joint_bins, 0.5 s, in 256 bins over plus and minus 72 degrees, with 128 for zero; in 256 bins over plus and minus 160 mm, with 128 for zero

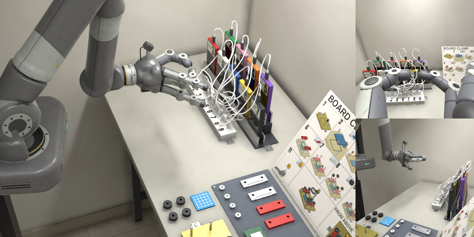R joints -21 36 26 147 68 -113 116, 522 274 273, 97 22 -8, 22 -97 -3, 15, tips 0 -20 158, 30 125 157, 0 18 160, -30 125 157. Torso joints 844. Base. Camera 361 -1024 1251, 7 74 -67, 100 -9 1

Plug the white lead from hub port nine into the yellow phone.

128 127 128 129 129 128 128 24 128 128 128 128 128 128 128 128 128 128 128 128 128 128 128 128
